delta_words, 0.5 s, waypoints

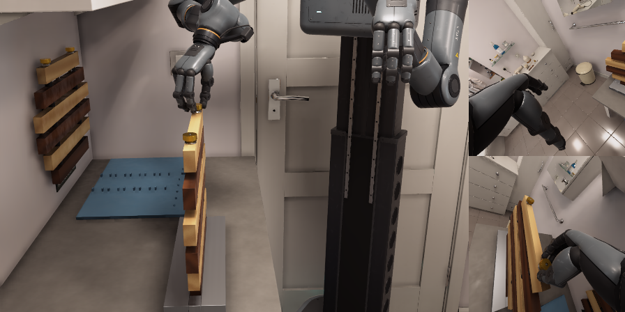R -90 274 1146, -1 100 1, -60 0 -80, 26, tips 17 25 124, 25 68 125, 6 68 125, -13 42 56. L 263 162 919, 0 100 0, 23 0 97, 96, tips 17 13 122, 29 -106 123, 6 -107 125, -18 -107 121. Camera 627, -1 33 94, 100 2 0

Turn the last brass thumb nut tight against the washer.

R up 1 ccw 36 close 21t500506500i499497500m500494500r500499510 L near 1 tipaway 0
